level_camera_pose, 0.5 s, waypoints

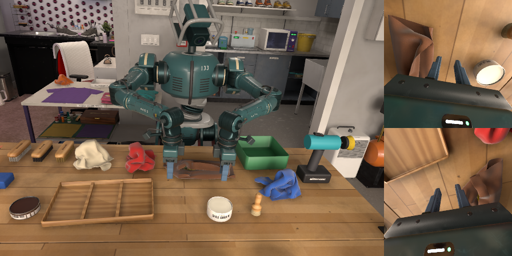R -47 540 777, -1 100 1, -2 -1 100, 35. L 144 546 786, 0 100 2, 2 2 -100, 32. Base. Camera 604, 2 43 90, 100 -6 0
R488635444499600501498499600035 L536636447500600502502502400032 B500500500

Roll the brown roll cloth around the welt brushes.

R488634444500600500498500600035 L536636446501600501502501400032
